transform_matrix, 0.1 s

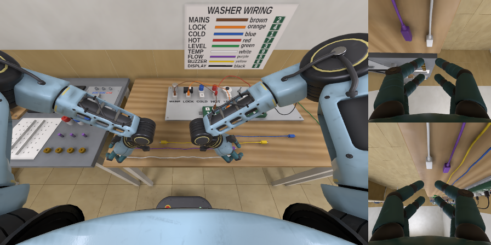R 326 -213 76, -1 -73 -68, 100 -2 0, 19, tips 19 -18 131, 19 17 131, -19 17 131, -19 -18 131. L 328 287 77, -1 73 -68, -100 -1 0, 20, tips 19 18 131, 19 -18 131, -19 -18 131, -19 18 131. Base. Camera 127 0 560, 58 0 -81, -1 -100 0
right matrix: 0.014 1.000 -0.013 0.326 0.683 -0.019 -0.730 -0.213 -0.730 0.001 -0.683 0.076; gripper: 0.019; thumb: 0.019 -0.018 0.131; index: 0.019 0.017 0.131; middle: -0.019 0.017 0.131; ring: -0.019 -0.018 0.131
left matrix: 0.006 -1.000 -0.012 0.328 -0.681 -0.013 0.732 0.287 -0.732 0.004 -0.681 0.077; gripper: 0.020; thumb: 0.019 0.018 0.131; index: 0.019 -0.018 0.131; middle: -0.019 -0.018 0.131; ring: -0.019 0.018 0.131
base: 0.000 0.000 0.000

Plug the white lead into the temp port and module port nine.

right matrix: 0.008 1.000 -0.007 0.326 0.683 -0.011 -0.730 -0.213 -0.731 0.000 -0.683 0.063; index: 0.019 0.018 0.131; middle: -0.019 0.018 0.131
left matrix: 0.006 -1.000 -0.001 0.328 -0.681 -0.004 0.732 0.287 -0.732 -0.004 -0.681 0.064; index: 0.019 -0.019 0.131; middle: -0.019 -0.017 0.131; ring: -0.019 0.017 0.131
